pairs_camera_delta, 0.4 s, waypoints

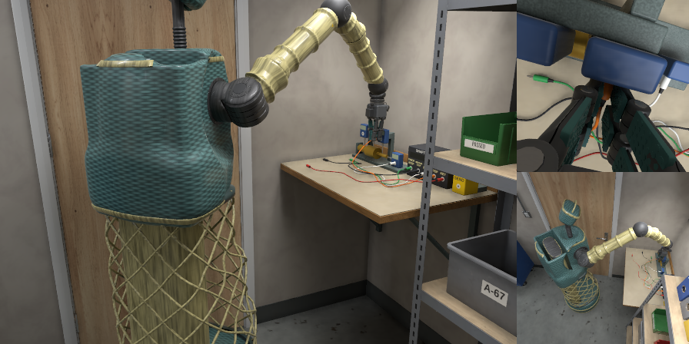R 534 -163 2077, 1 96 27, 38 24 -89, 11. Base. Camera 564, -2 -96 -28

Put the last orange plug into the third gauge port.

position x=+12 y=-1 z=+5 rotation rx=+0.5 ry=+0.3 rz=-1.5 grip=-11 | base forward=+0 left=+0 turn_left=+0.0
